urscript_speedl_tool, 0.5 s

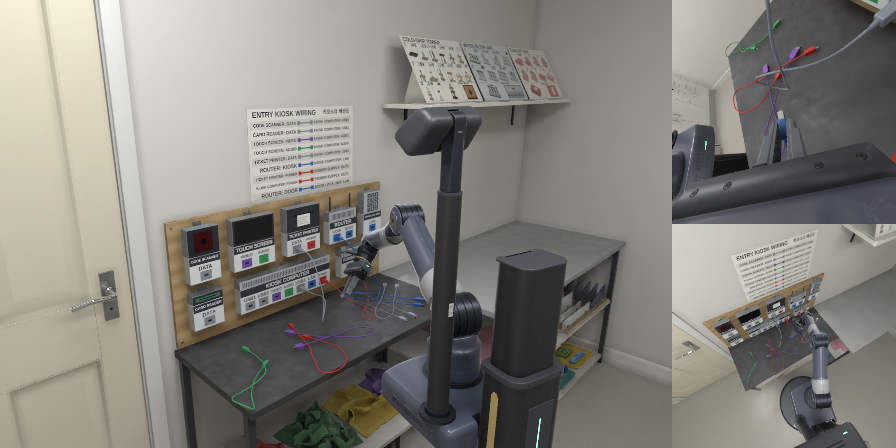R 37 709 1629, -44 66 -61, -51 38 77, 11. Base. Camera 820, 0 27 96, 100 0 0

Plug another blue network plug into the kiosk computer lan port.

speedl(in_tool([0.016, 0.035, -0.003, -0.01, 0.42, 0.88]), a=5)
rq_move(255)
set_base([0.000, 0.000, 0.000])
